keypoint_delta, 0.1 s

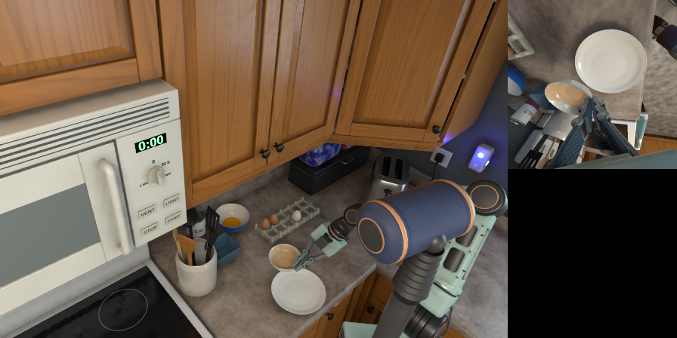R 215 1026 851, -54 84 -4, 59 35 -73, 4. Camera 1171, 3 59 81, 100 -6 0

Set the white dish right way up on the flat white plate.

R532515491503501471502497482
